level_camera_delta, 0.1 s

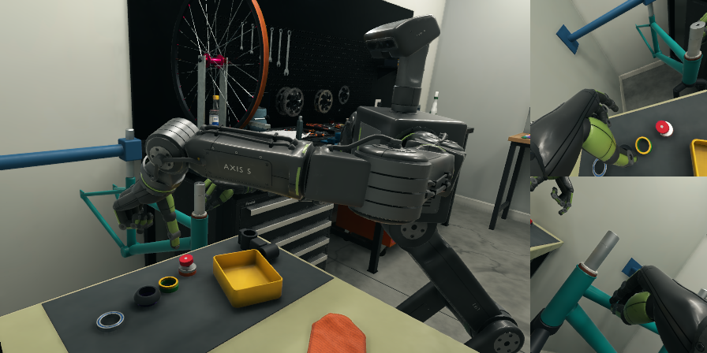R -156 397 982, -61 70 -38, -60 -72 -36, 0, tips 15 42 124, 21 51 126, 4 50 125, -12 51 122, -28 53 109. L -183 303 606, 10 98 15, 85 -1 -53, 52, tips 16 0 124, 15 -91 124, 6 -44 74, -10 -40 66, -21 -40 59. Base. Camera 414, 2 28 96, 100 -6 0

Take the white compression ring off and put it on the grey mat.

R500500500500500500500t501503500i499497499m500499500r500500500l500501500 L503495528505500498488t500491492i501511487m500500501r500500500l500500500 B500500500
